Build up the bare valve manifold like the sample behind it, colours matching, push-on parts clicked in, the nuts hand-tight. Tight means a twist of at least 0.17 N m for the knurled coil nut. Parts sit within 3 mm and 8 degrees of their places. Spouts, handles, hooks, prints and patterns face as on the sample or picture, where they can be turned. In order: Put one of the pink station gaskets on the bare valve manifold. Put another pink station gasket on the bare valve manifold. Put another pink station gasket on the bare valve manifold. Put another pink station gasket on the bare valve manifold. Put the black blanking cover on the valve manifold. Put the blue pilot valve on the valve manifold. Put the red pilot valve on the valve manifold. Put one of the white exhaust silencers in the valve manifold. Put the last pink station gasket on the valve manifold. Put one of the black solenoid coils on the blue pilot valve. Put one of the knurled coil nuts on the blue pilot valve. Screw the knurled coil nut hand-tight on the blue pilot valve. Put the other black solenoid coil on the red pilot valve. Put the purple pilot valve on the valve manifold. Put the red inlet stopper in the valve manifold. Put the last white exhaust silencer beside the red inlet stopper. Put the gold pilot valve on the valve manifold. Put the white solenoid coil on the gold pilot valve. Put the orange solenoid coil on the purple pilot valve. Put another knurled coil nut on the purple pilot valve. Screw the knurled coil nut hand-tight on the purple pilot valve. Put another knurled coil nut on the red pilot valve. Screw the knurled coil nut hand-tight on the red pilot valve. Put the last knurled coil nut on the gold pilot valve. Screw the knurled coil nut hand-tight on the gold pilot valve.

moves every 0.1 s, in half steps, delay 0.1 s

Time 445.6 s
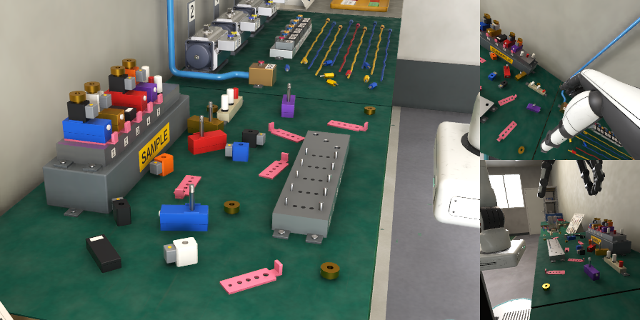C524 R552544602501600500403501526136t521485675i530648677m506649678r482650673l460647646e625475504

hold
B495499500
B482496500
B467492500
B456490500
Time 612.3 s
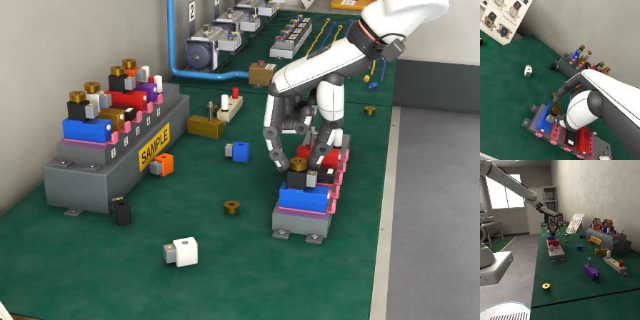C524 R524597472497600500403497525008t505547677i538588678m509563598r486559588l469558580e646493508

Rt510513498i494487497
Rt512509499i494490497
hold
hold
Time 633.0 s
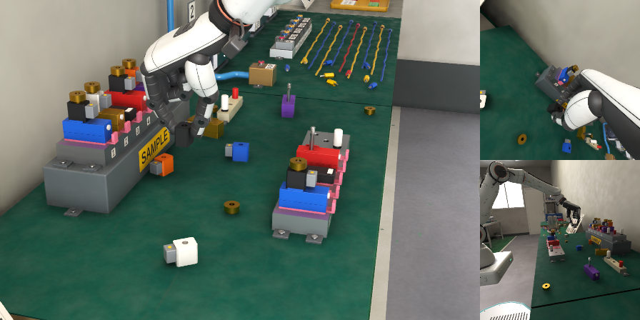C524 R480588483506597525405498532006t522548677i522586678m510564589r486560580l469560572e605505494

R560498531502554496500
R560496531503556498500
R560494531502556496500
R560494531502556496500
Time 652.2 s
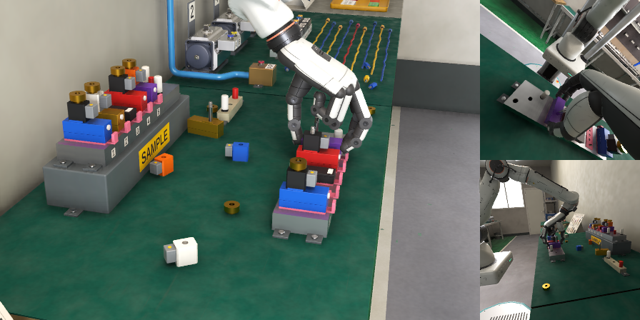C524 R539610522499600500597501476068t521520677i534610678m509610677r486560579l469559573e601506514

R501512502
R501506502
R501504502
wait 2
R503500501
R501496502
R501496502
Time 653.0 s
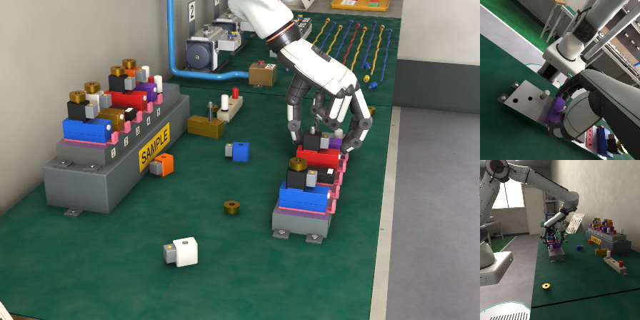C524 R539609522499600500597501476069t521521677i534610678m509611678r486560579l469559573e602506514

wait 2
R503498501t501521497i499490499m500490498
R503500501t501500500i500499500m500499500
Rt500499500i500501500m500501500
Rt500499500i500502500m500502500
R501498502t500499500i500502500m500502500
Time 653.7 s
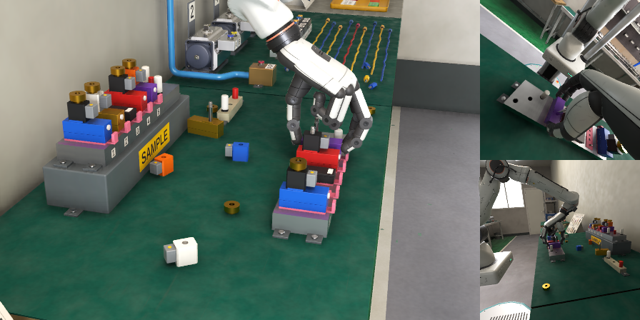C524 R539609522499600500597501476073t521518677i534612678m509612678r486560579l469559573e601506514

R501496502t500498500i500503500m500503500
R503482501t500495500i500506500m500506500r500500504l501498503
R503464501t500497500i500504500m500506500r500498505l501496505
R502444499t500499500i500501500m500502500r500497510l501497508
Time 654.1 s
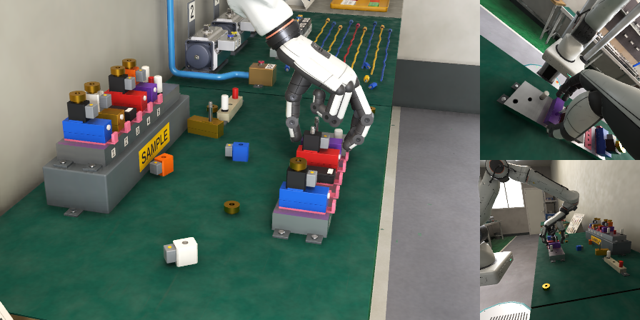C524 R539607522499600500597500476080t521515677i534617678m509617678r486560581l469558574e602506514

R502434499t500501500i500499500l500499504
R503442501r500500505l500500502
R501460502t500501500r500500503l501500502
R501480502r500500503l501499503
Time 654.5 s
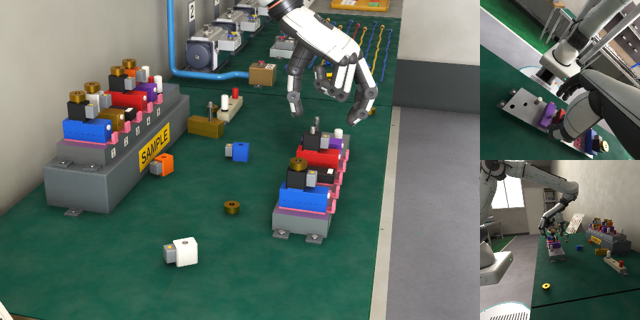C524 R539595522499600499597501476081t521515677i534617678m509618678r486558590l469556580e606504514

Rr500500503l501500502
Rr500500502l500500503
hold
R502498499
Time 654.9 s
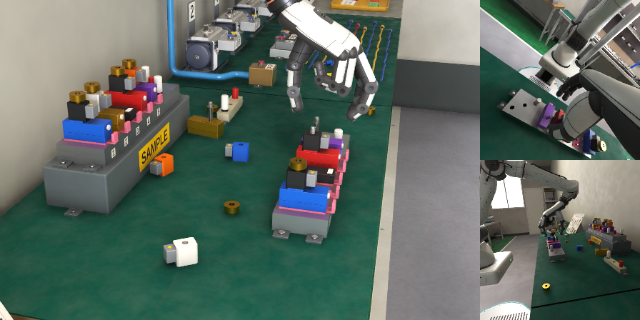C524 R539593522499600499597501476080t521516677i534617678m509617678r486558593l470555583e606504514

hold
R498496508500498500500t500505500i500494500m500494500
R492494521500494500500t500511500i500489500m500489500
R483496541500488500500t500512500i500488500m500488500
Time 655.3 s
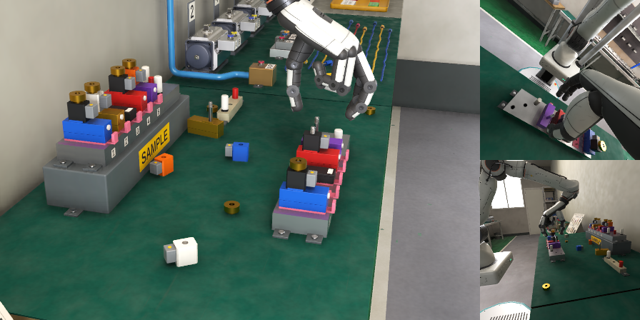C524 R539593523499600500597501477075t521518677i534614678m509615678r486558593l469555584e605504514

R474502561500482500500t500511500i500488500m500488500
R466506578500476500500t500510500i500488500m500488500
R459510589502468499500t500509500i500488500m500487500
R458512595503464501500t500510500i500495500m500494500
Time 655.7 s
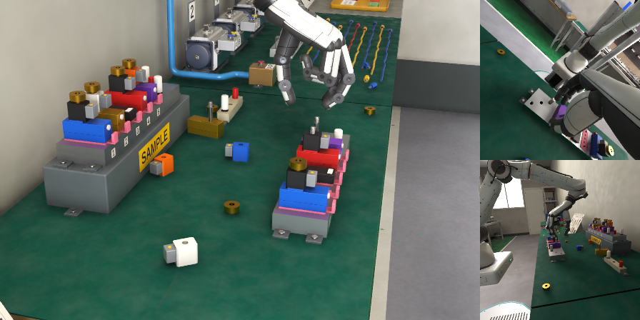C524 R532593536500600499600500492045t521532677i534598678m509599678r486558593l469555584e600508517

R458514592503464501500t500499500m500499500
R462512590504464502500t501509498i499495499m500495498r500500499l501500499
R461512588504464502500t500502500i500497500m500497500r500500501l501500500
R460510586504464502500t500507499i500497500m500497499r499500500
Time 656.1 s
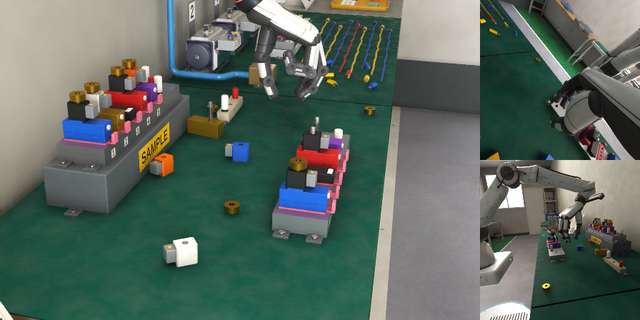C524 R523596556501600499598499519032t522539676i533592678m509592677r486557593l470555584e591515522

R460512586502464503500t501520495i499491498m500491497r500500497l500501498
R460512586502464503500t500501500i500499500m500499500r500499500l500500501
R460512586504462502500i500502500m500503501r500500501l500500501
R458510587504462502500t499489503m500506502r500500502
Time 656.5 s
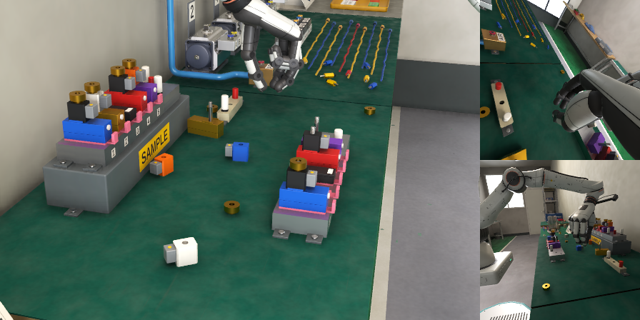C524 R514599575501600499590499544016t522550674i533587677m509587676r486557592l470556584e585522527

R459510589502464503500
R457512593502464503500
R457512593503464505500
R457514590503466505500
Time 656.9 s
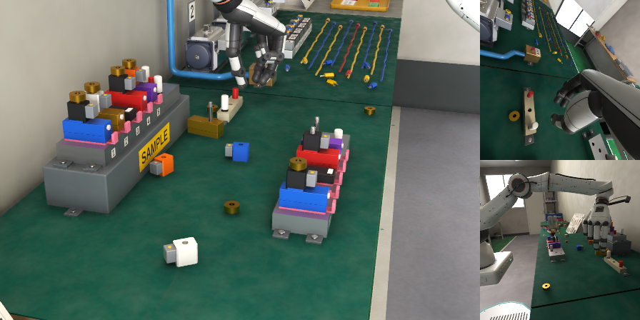C524 R505602594502600499575499566028t521542677i533591678m509591678r486557594l470555585e580530533

R463514580503472505500
R470518561503480505500
R479518539504488502500
R490512518504494502500
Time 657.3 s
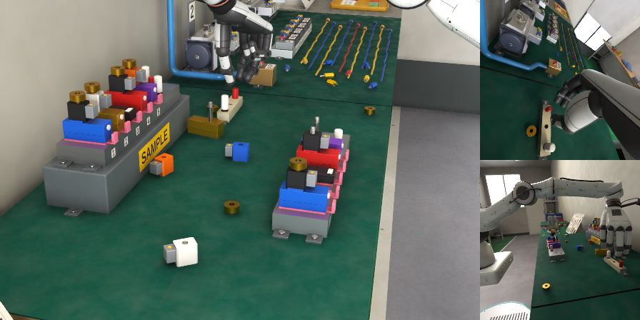C524 R498606609501600500561500579028t521542677i533591678m509591678r486557594l470555585e577539539

R496504505
hold
hold
R500510500
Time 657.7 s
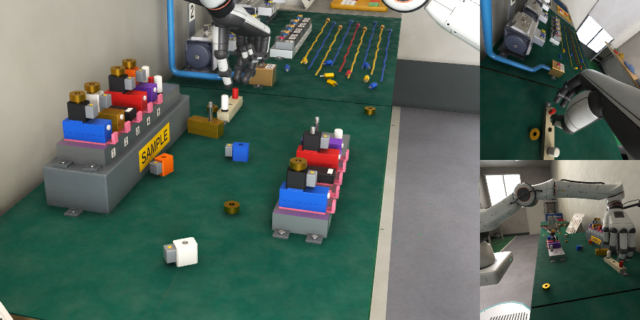C524 R497608611500600501560499580028t521542677i533591678m509591678r486557594l470555585e576540540

R502520499499500503500
R502526499
R502520499501500502500
R502518499
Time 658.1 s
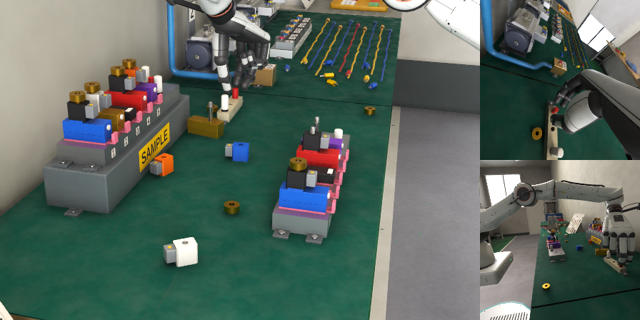C524 R496612611499600501560500580028t521542677i533591678m509591678r486557594l470555585e576540540

R502512499
R502506499
hold
hold
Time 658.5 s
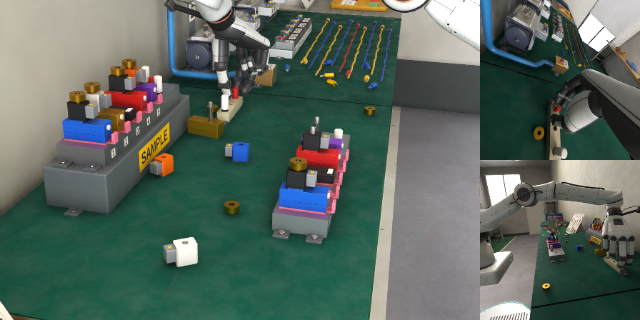C524 R496615611499600501560500580028t521542677i533591678m509591678r486557594l470555585e576540540

Rt500503500i500499500m500498500
Rt500506500i500497500m500496500
Rm500496500
Rt500505500i500497500m500496500
Rt500504500i500497500m500496500
Rt500504500i500497500m500496500
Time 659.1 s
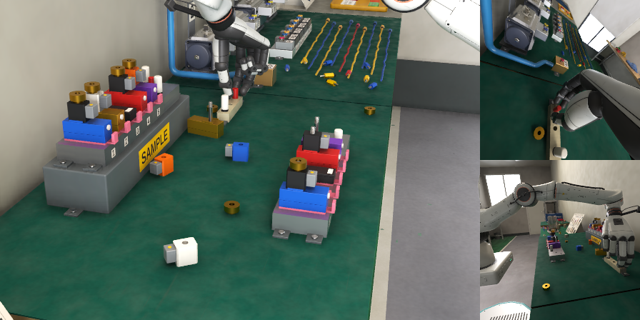C524 R496615611499600501560500580019t522547677i533588678m509587678r486557594l470555585e576540540

Rt500504500i500497500m500496500
Rt500504500i500496500m500496500
Rt500504500m500496500
Rt500504500i500496500m500495500
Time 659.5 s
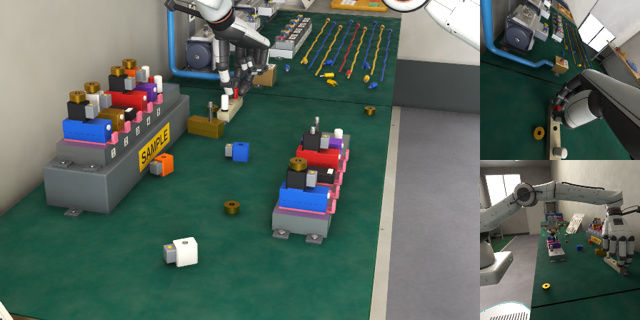C524 R496615611499600501560500580010t522552677i533584678m509582678r486557594l470555585e576540540

Rt499499500i500496500m500501500
Rm500501500
Ri500496500
Rt501508498i500499500m500496499
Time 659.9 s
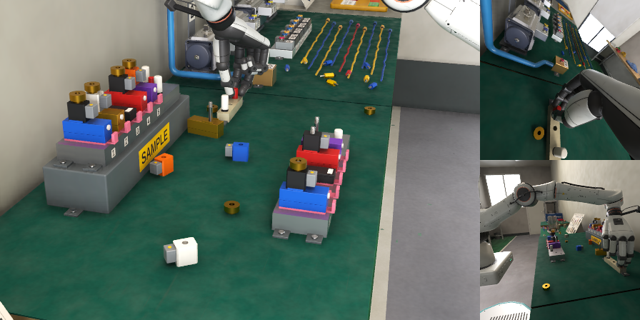C524 R496615611499600501560500580008t521552677i534580678m509582678r486557594l470555585e576540540

Rt502517495i499495498m500492497r500500496l501501497
Rl501501496
Rt501516495i498493497m499492496r500500496
Rt501518494i498491497m499490496r500500496l501501496
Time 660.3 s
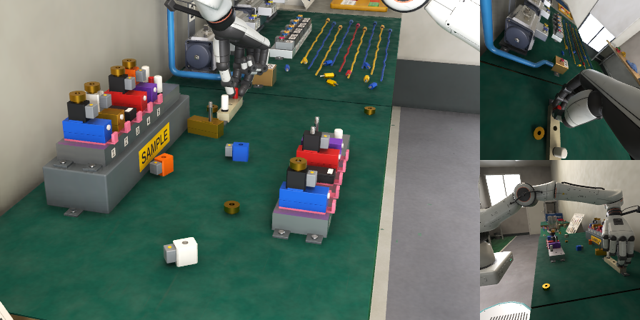C524 R496615611499600501560500580004t522555676i534580678m509580678r486557591l470556582e576540540

Rt501519493i498490496m499490495r500500496
Rm499489495r500500496l501501497
Rr500501496l500501497
R502496499r500501496l500500497
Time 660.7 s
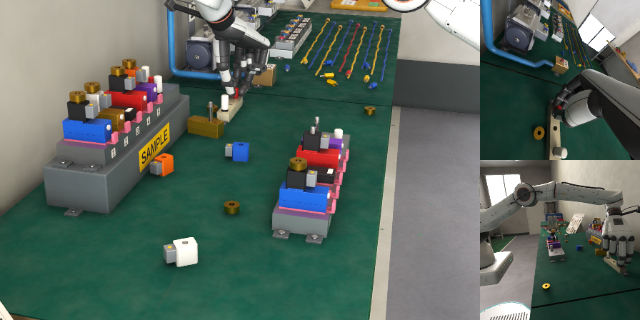C524 R496615611499600501560500580002t521556676i534579677m509580678r486557586l470557578e576540540

R502486499r499501496l500501497
R503472498r499501497l500501497
R507458493
R514450482r500502498l500501498
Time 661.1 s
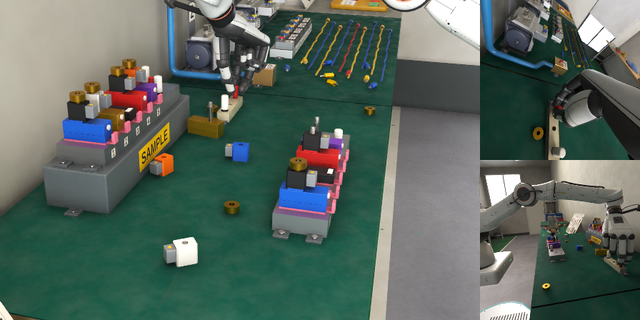C524 R496612611499600501560500580002t521556676i534579677m508580678r486558582l469559574e576540540

R529452456
R546458429
R558474412t502520492r499502499
R562488407t502523491i497489496m500488494
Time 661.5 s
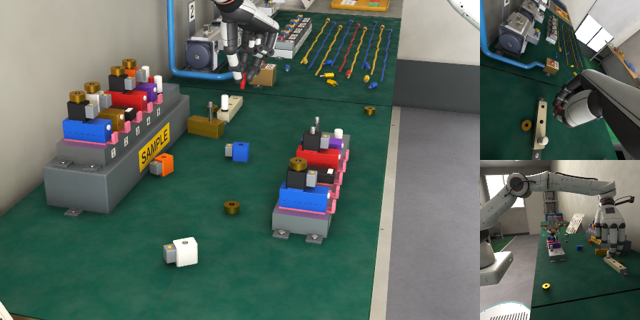C524 R502602602498600501560500580002t521556676i534579677m508580678r486560580l469560572e583526534

R563496404t503526490i497488495m500486494
R563498404t503527489i497487495m500486493
R564500406
R564500406
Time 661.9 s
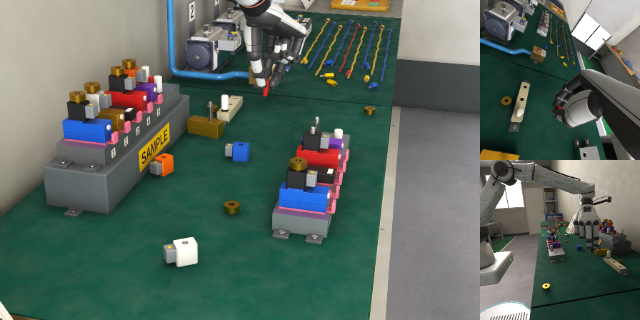C524 R515601582498600502560500580002t521556676i533579677m509580678r485561579l469560572e597510524

R563498404
R561498405497500495500
R561500405
R562502407
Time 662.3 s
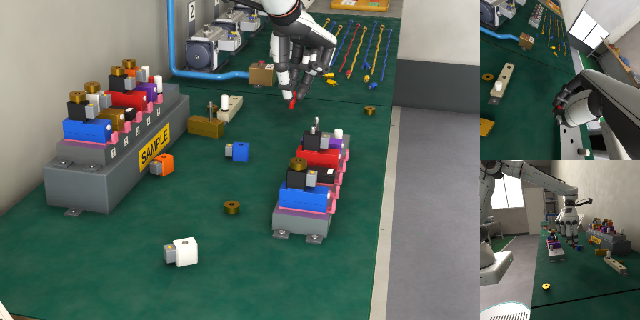C524 R527601564498600502559499580002t521556676i533579677m509580678r485561579l469560572e610502515

R556506416
R549514427
R533522451
R517524475
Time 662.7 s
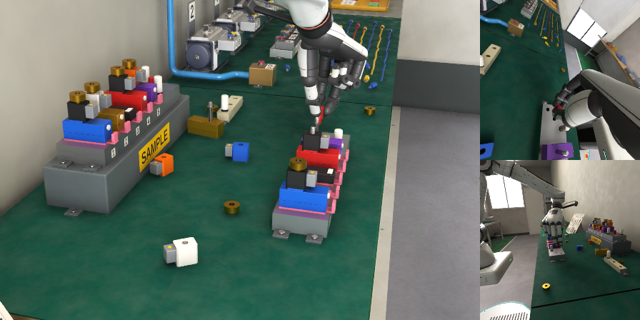C524 R540603543499600502559499580002t521556676i533579677m509580678r485561579l469560572e620497510

R506516491
Rt501520492i498490496m499488494
Rt501518494i498491497m499489495
hold
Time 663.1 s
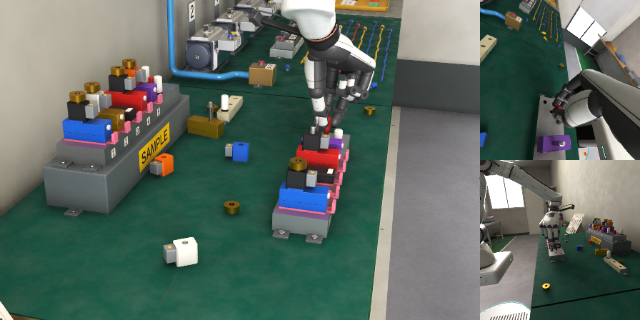C524 R543606540500600501559499580002t521556676i534579677m509580678r485561579l469560572e620497509

hold
hold
R500502500502500496500
R497506499503500489500
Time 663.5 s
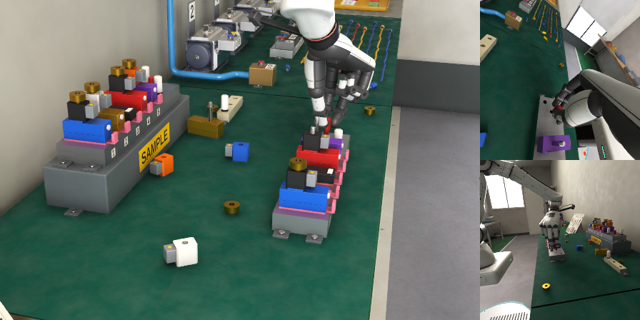C524 R543606540500600501559499580002t521556676i534579678m509579678r485561579l469560572e620497509

R497510499503500486500
R500512500
R503510501501500497500
R503508501
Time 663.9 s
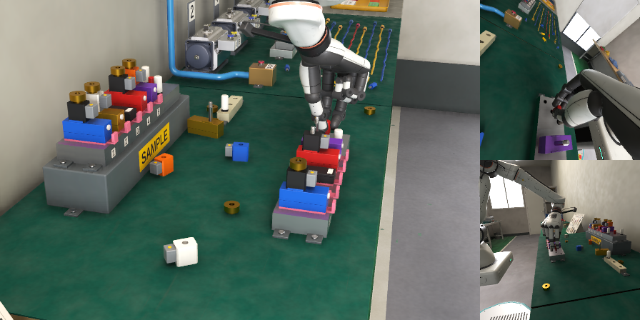C524 R542608540507600503559493580002t521556676i534579678m509579678r485561579l469560572e614500509

R501506502
R501508502
R503508501
R503510501
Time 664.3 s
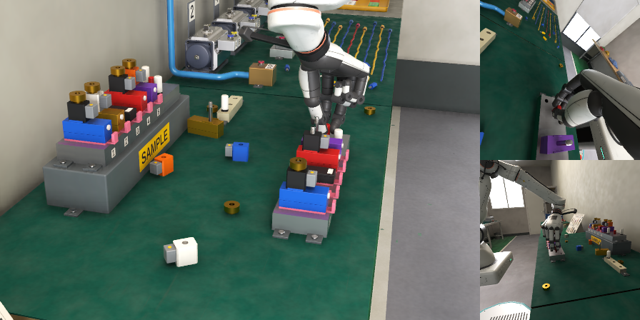C524 R542610540508600503559493580002t521556676i534579678m509579678r485561579l469560572e613500509

R503508501
R503510501
R502508499
R503498501t501521492i498490496m499488494
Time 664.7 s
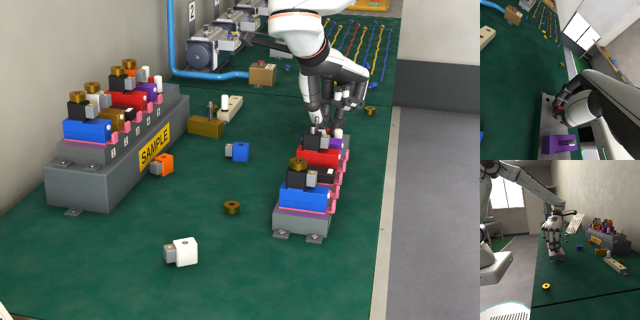C524 R542612540508600503559493580002t521556676i534579678m509580678r485561579l469560572e612500509

R501498502t501523492i498489496m499487494
hold
hold
hold
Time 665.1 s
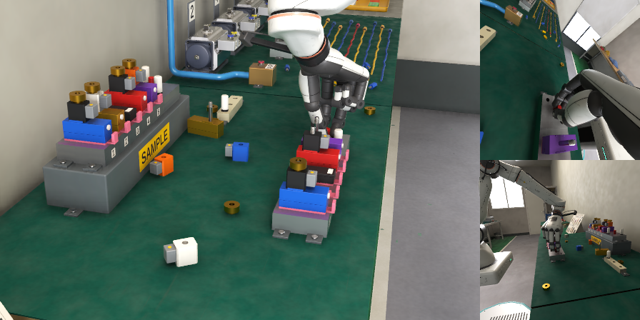C524 R542612540508600503559493580001t521556676i534579677m509580678r485561579l469560572e612500509

hold
R502504499t502523491m499486493
R502510499t503532485i496485493m499482490
R503514501t503534485i496484493m499481490
R503516501t503534485i496483493m499480490
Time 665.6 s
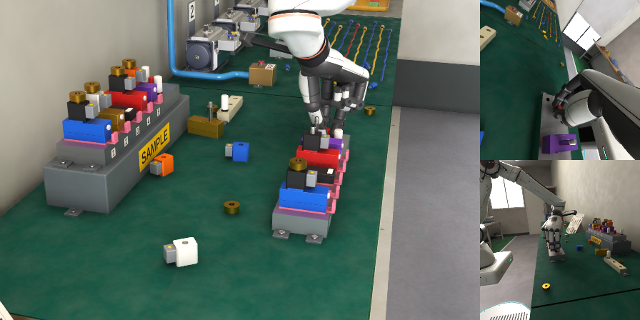C524 R542612540507600503559493580000t521557676i534578677m509579677r485561579l469560572e612500509

R503520501
R501522502t505536484m498482492
hold
hold
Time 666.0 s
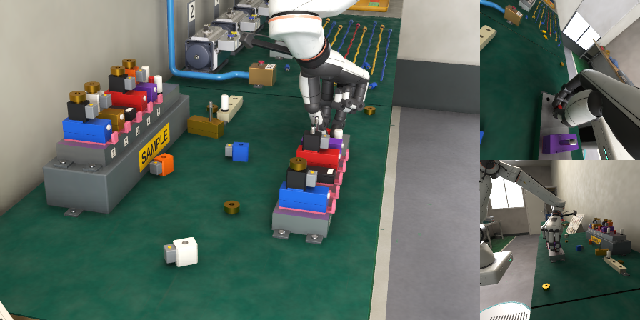C524 R542613540507600504559493580000t521558676i534578677m508579677r485561579l469560572e612501509

R503514501
R504508502
R504508502
hold
hold
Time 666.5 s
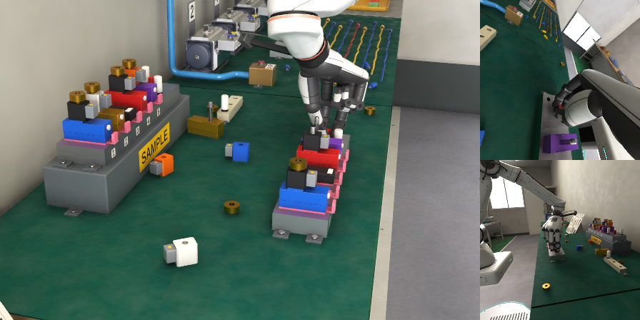C524 R542613540508600503559493580000t520559676i534577677m507580678r485561579l469560572e612501509

R504500502
R504494502
R504494502
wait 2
R503498501t504531486i496487494m501484491r500500501l501499501
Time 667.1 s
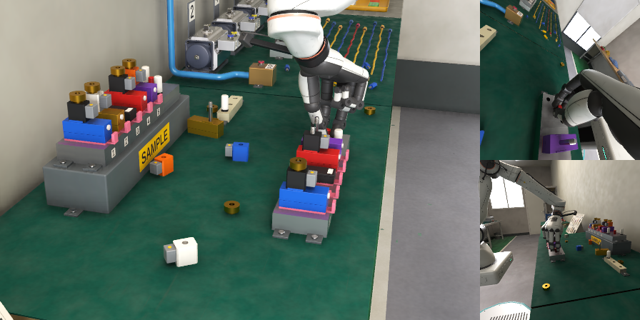C524 R542612540508600503559493580000t521558676i534577677m507579678r485561579l469560572e612501509

R503500501t502515494i498495498m501493496r500499502l500500503
Rt501496499i500504500m501502499r500498507l502496507
Rt500490501i500507501m501505500r500497508l501497510
Rt500489501i500508501m501506500r500498506
Rt500491501i500508501m502505500l500499505
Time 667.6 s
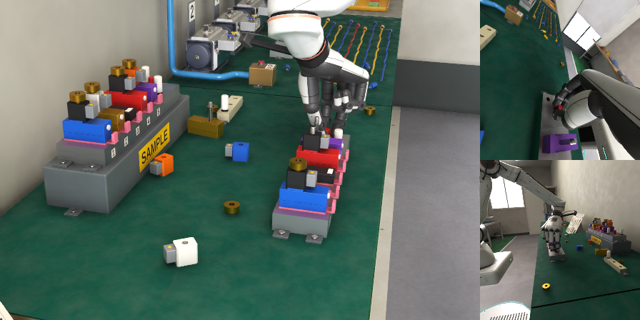C524 R542613540508600503559493580005t521555675i534580677m508582677r486559586l470556579e612500509

R502498503t500497501i500506501m501505501r500500503
Ri500501500m501501500l501500502
Rt500501500i500498500m500499500r500500503
Rr500500503
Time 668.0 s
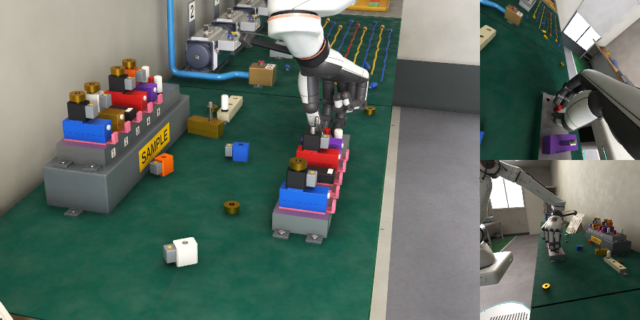C524 R542612540508600503559493580020t521547677i534588678m510587678r486558591l469555584e612500509

R503496501t500498500i500501500m499502500
R501480502t500494500i500506500m499506500r500499502
R494464506
R475456525m500503500
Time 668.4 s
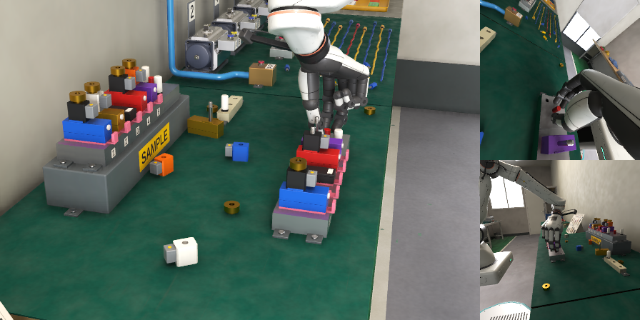C524 R542610540508600503559493580025t521544677i534590678m509590678r486557594l470556585e613500509

R456456544499502503500i500501500
R438470562
R426486574499500503500
R421500577500498504500
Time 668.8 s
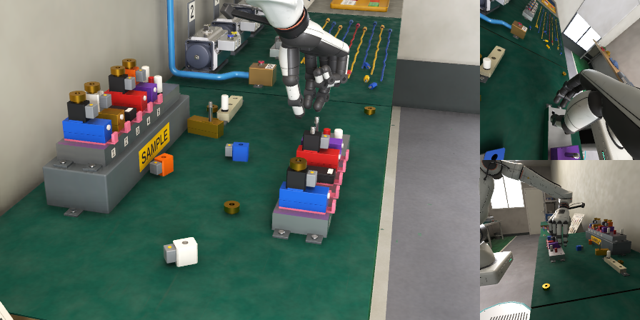C524 R531602550507600502560494580029t521542677i534592678m509592678r486557594l470556585e609502511

R421504577500500507500
R421506577
R420506580501500506500
R419506578500498507500
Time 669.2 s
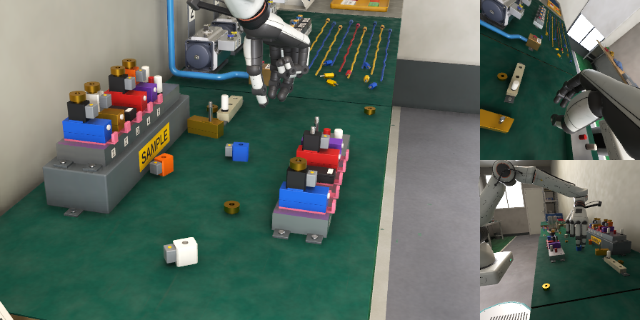C524 R513603567505600501561496579029t521542677i534592678m509592678r486557594l470556585e595511518

R421506577500498507500
R427506572501500506500
R436506563501500506500
R453502546501498506500
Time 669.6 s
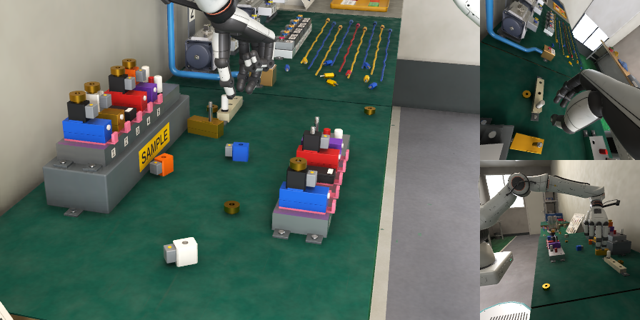C524 R499604581502600501561498579029t521542677i534592678m509592678r486557594l470556585e581527526

R470500531
R484500512
hold
hold
